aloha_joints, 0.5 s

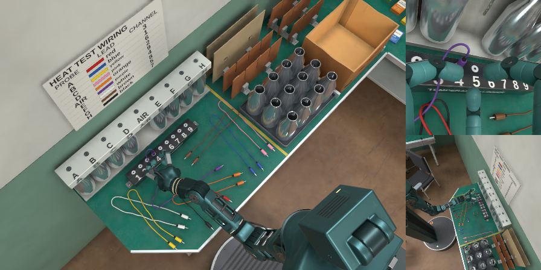R joints 0 5 98 30 -36 76, 627 -23 110, 82 -38 -42, -42 -91 0, 26, tips 0 -22 137, 19 11 137, -18 11 137. Torso joints 646. Base. Camera 190 252 1505, 24 -30 -92, -77 -64 1
[-0.001, 0.085, 1.710, 0.516, -0.637, 1.324, 0.18, 0.000, -0.022, 0.137, 0.019, 0.011, 0.137, -0.018, 0.011, 0.137, 0.646, 0.000, 0.000, 0.000]

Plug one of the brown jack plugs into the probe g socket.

[0.190, 0.096, 1.693, 0.656, -1.081, 0.470, 0.18, 0.000, -0.021, 0.136, 0.019, 0.011, 0.137, -0.019, 0.011, 0.137, 0.646, 0.000, 0.000, 0.000]
